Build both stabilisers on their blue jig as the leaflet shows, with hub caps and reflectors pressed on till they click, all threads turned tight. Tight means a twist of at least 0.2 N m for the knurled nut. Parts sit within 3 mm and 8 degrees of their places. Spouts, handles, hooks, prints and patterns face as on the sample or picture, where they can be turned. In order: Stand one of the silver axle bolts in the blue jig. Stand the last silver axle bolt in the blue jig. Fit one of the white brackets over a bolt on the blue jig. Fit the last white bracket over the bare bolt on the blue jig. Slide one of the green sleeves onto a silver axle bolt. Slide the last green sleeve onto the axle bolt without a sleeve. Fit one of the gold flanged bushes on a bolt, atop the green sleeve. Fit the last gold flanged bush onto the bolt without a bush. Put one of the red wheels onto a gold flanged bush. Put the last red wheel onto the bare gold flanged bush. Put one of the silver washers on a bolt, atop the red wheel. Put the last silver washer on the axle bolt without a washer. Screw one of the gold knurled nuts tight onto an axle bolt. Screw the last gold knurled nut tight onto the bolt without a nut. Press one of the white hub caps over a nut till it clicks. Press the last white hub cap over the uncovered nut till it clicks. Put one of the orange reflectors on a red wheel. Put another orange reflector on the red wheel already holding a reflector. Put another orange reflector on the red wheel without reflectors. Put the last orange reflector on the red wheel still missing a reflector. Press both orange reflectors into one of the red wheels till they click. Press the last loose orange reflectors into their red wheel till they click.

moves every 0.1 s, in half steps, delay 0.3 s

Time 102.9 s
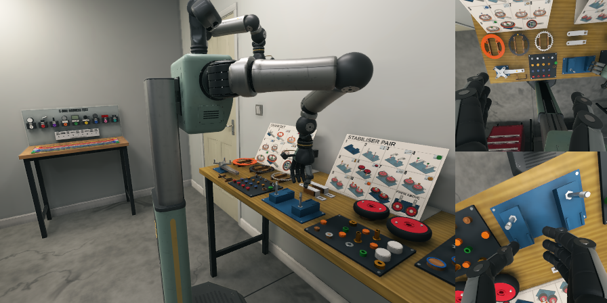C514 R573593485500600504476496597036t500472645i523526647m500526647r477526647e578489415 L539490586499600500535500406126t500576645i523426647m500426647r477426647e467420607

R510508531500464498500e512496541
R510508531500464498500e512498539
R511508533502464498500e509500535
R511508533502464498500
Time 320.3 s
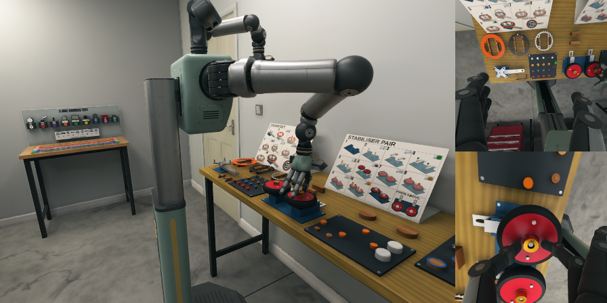C514 R568597473496600495434494425030t500475644i523599632m500523647r477601630e576491412 L539491586499600500535500406126t500576645i523426647m500426647r477426647e467420607

R498500498500394500500
R496498499500396500500e503490508
R496498501500394500500
R498500500500394500500t500501500i500503497m500498500
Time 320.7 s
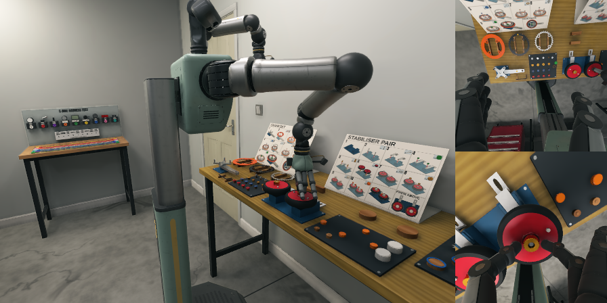C514 R568597473501600494509494401030t500475644i523599632m500523647r477601630e577489414 L539491586499600500535500406126t500576645i523426647m500426647r477426647e467420607

R498502498500394500500t500504500m500495500e497494492
R496502499500400500500
R498500498500438500500t500504500m500495500
R498498498500480500500t500499500m500498499r500501499
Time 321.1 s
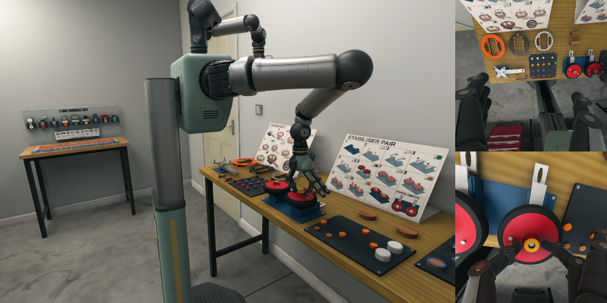C514 R568598473504600496577494437030t500476644i523599632m500523647r477601630e577488414 L539491586499600500535500406126t500576645i523426647m500426647r477426647e467420607

Rt500502499i500503497m500493497r500500499
Rt500506498i500499500m500488495r500497502
Rt500510497i500497503m500484494r500494505
R498498500500502500500t500509497i500495504m500486495r500494505
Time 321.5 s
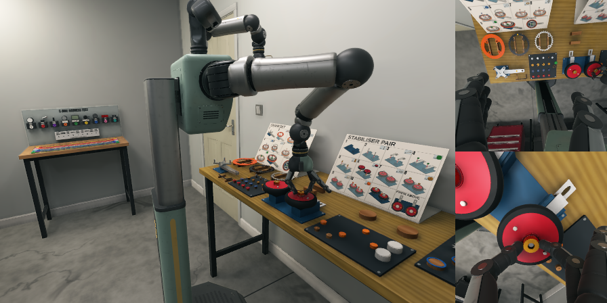C514 R568598473505600498598495480023t500479645i523599633m500520647r477601630e577487413 L539490586499600500535500406126t500576645i523426647m500426647r477426647e467420607

R498498500500514500500t500509497i500496503m500486495r500495504
R498498500500532500500t500509497i500496503r500496503e503500508
R498498500500564500500i500496503
R498498500500592498500
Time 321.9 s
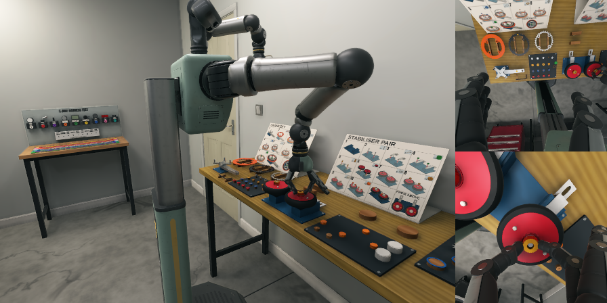C514 R568598473505600498598495479020t500479644i523594636m500517646r477594637e577487413 L539491586499600500535500406126t500576645i523426647m500426647r477426647e467420607

R498498500500604498500e503506508 Le504500497
R498498502500606500500
R500498500500606500500
R500498500500608500500
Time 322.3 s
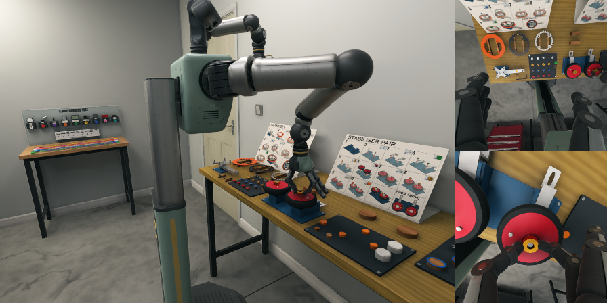C514 R568598473504600496579494438020t500480644i523590639m500518646r477590639e577488414 L539491586499600500535500406126t500576645i523426647m500426647r477426647e467420607

R498498500500606500500e499506496
R498498500500606500500
R500498498500606498500
R500498498500606498500
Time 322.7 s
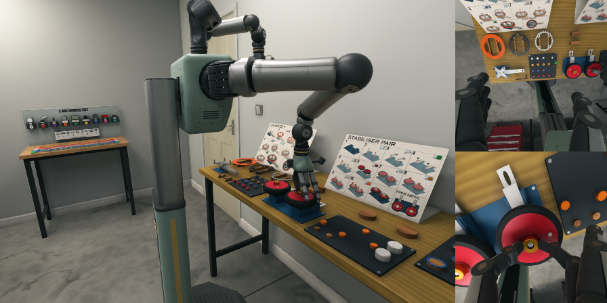C514 R568598473500600494510494401020t500480644i523589640m500518646r477590639e577490414 L539491586499600500535500406126t500576645i523426647m500426647r477426647e467420607

R500498498500608500500e494506487
R498498498500606500500
R498498498500606500500
R498498498500606500500
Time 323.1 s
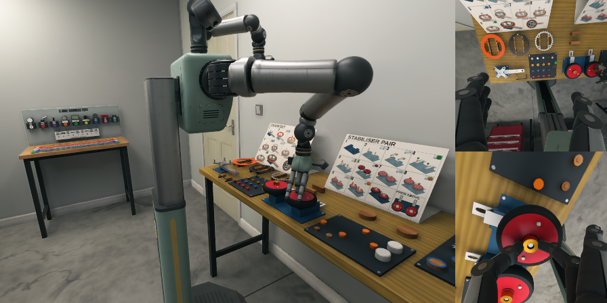C514 R568598473497600495436494424020t500480644i523589640m500518646r477590639e576492411 L539491586499600500535500406126t500576645i523426647m500426647r477426647e467420607

R498498498500606500500e492506483
R498498498500606500500
R498498498500606500500
R498498498500608500500
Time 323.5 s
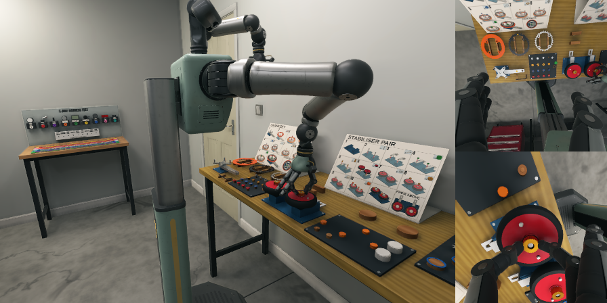C514 R568598473495600499400495493020t500480644i523589640m500518646r477590639e574494407 L539491586499600500535500406126t500576645i523426647m500426647r477426647e467420607

R498498498500608500500e492508489
R498498498500606500500
R496498501500606500500
R496498501500606500500e499504496
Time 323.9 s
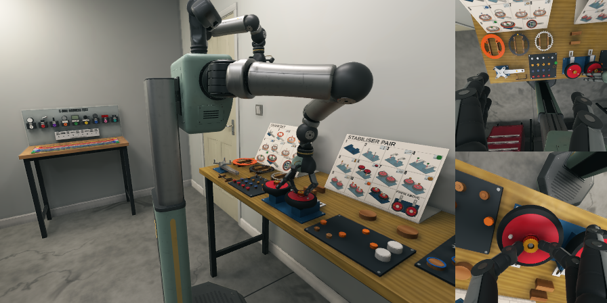C514 R568598472496600503426495567020t500480644i523589640m500518646r477590639e572497404 L539491586499600500535500406126t500576645i523426647m500426647r477426647e467420607

R496498501500606500500
R496498501500608500500
R496498501502608500500
R496498501500606500500t500507498m500489497r500499501e505504509
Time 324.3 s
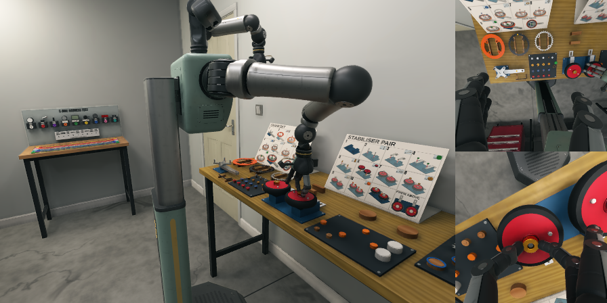C514 R568598472500600504497496600020t500480644i523589640m500518646r477590639e571498402 L539491586499600500535500406126t500576645i523426647m500426647r477426647e467420607

R498498500500606500500t500502499m500496499r500499500
R498498502500598498500t500499500m500500499r500501500
R498498500500562500500m500500499r500501499
R498498500500522500500t500499500m500501500r500500501
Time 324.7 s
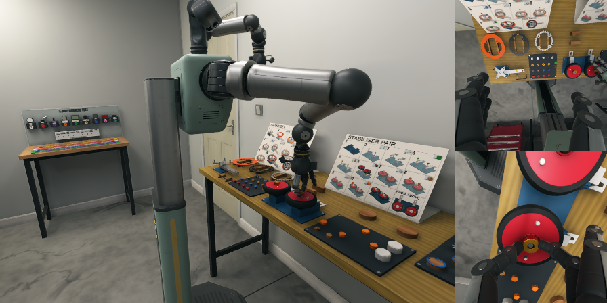C514 R568598472503600503570496571020t500480644i523589640m500518646r477590640e571500403 L539490586499600500535500406126t500576645i523426647m500426647r477426647e467420607

Rt500499500m500501500
Rt500498500m500502500r500500501
Rt500498500r500501500
hold
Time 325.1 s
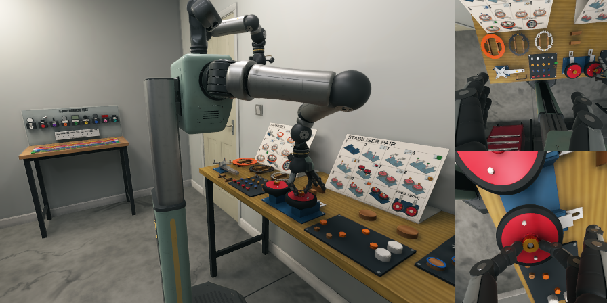C514 R568598473505600501595495531024t500478644i523589640m500519646r477590639e572501404 L539491586499600500535500406126t500576645i523426647m500426647r477426647e467420607

Ri500506495m500502500r500507495
Rt500499500i500509493
Ri500507495
Ri500507495m500501501r500504496
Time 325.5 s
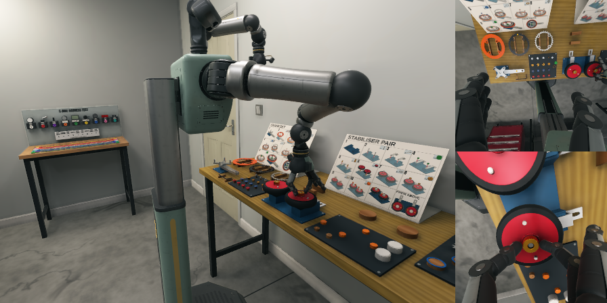C514 R568598473505600501595495531027t500476644i523589640m500521646r477590639e572501405 L539491586499600500535500406126t500576645i523426647m500426647r477426647e467420607

Ri500504497r500504496
R498498500500498500500i500504497r500504496
R498498500500486500500i500504497
R498498500500468500500i500504496
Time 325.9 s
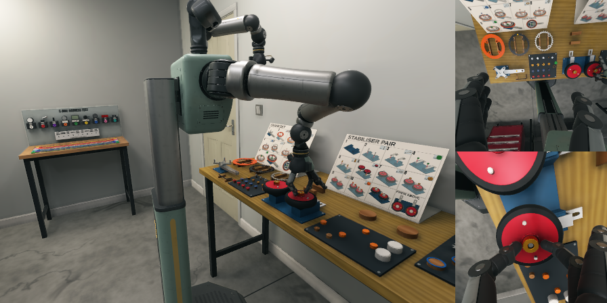C514 R568598473505600501595495531030t500476644i523596635m500523646r477595636e572501405 L539491586499600500535500406126t500576645i523426647m500426647r477426647e467420607

R498496498500436500500i500504496e497492494
R498496498500408500500i500504497
R498496500500396500500e497490492
R498498498500394500500
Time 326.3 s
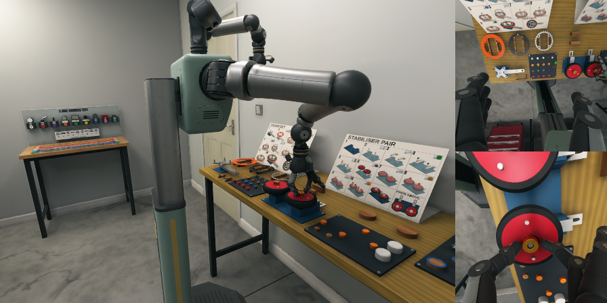C514 R568598473504600501588495548030t500476644i523599632m500523647r477594636e572501404 L539491586499600500535500406126t500576645i523426647m500426647r477426647e467420607

R498500498500394500500
R498500498500394500500e502488500
R500498500500394500500
R500498502500394500500
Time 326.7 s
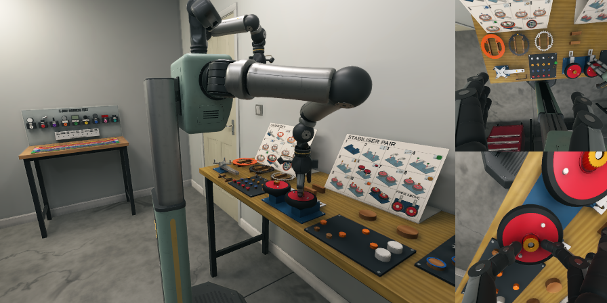C514 R568598472501600504528496596030t500476644i523603629m500523647r477594636e571499402 L539490586499600500535500406126t500576645i523426647m500426647r477426647e467420607

R498498500500392500500
R498498500500394500500e508492515
R498498500500394500500
R498498500500394500500
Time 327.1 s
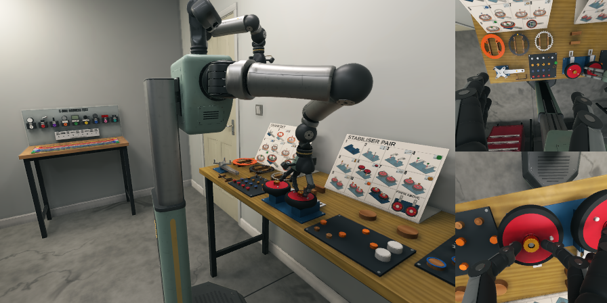C514 R568598472497600504451495587030t500476644i523603629m500523647r477594636e571497402 L539491586499600500535500406126t500576645i523426647m500426647r477426647e467420607

R498498500500394500500e510490517
R498498502500394500500
R498498502500394500500e513484522
R498500500500396500500
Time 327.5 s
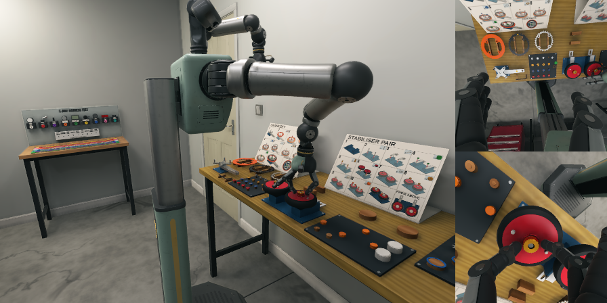C514 R568598472494600500403495525030t500476644i523603629m500523647r477594636e573496405 L539491586499600500535500406126t500576645i523426647m500426647r477426647e467420607

R498498500502394498500
R496498501502396500500
R496498501500394500500e509486519
R498498500500394498500
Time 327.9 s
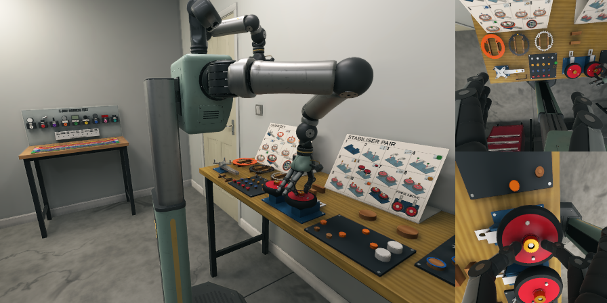C514 R568598473495600496415494448030t500476644i523603629m500523647r477594636e575493410 L539491586499600500535500406126t500576645i523426647m500426647r477426647e467420607

R496498503500394498500
R496500501500394500500
R498498498500396500500e503486508
R498498498500396500500
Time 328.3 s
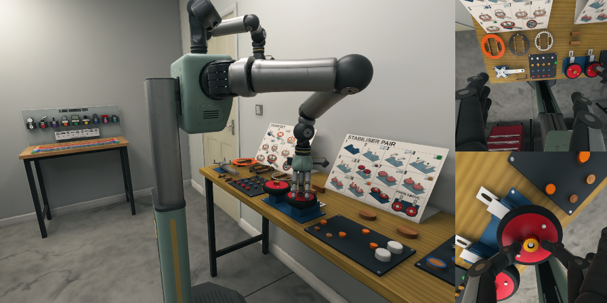C514 R568598473499600494479494402030t500476644i523603629m500523647r477594636e577491413 L539491586499600500535500406126t500576645i523426647m500426647r477426647e467420607

R496500501500394500500
R496502501500394500500t500501501m500498500r500508493
R498502498500394500500t500504501m500494500e500492498
R498500498500400500500
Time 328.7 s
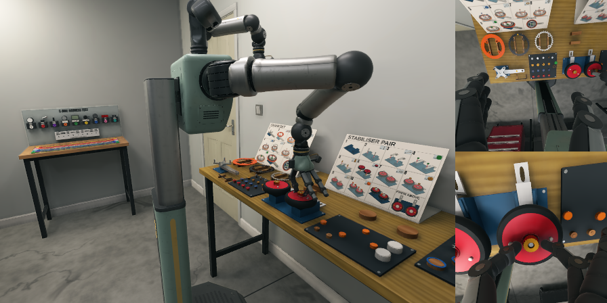C514 R568598473503600495554494416030t500476644i523603629m500523647r477594636e577488414 L539491586499600500535500406126t500576645i523426647m500426647r477426647e467420607

R498500498500438500500t500505500
R496500499t500503499i500499501m500495498
Rt500507497i500495504m500489495r500501499
Rt500510496i500494505m500483493r500498502
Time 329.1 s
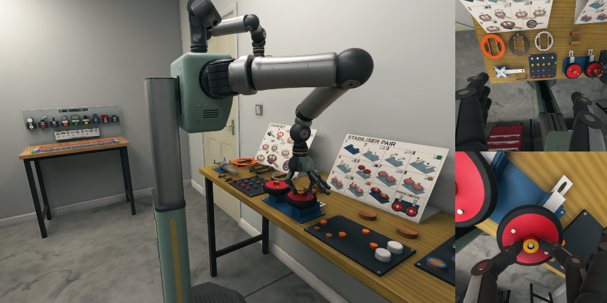C514 R568598473505600498597495475024t500478645i523603629m500520647r477598633e577487414 L539491586499600500535500406126t500576645i523426647m500426647r477426647e467420607

R498498500500502500500i500494505r500495504
R498498500500514498500t500510497i500494505m500483494r500495504
R498498500500534498500i500494505r500495504
R498496500500564500500i500493505m500484494r500496503
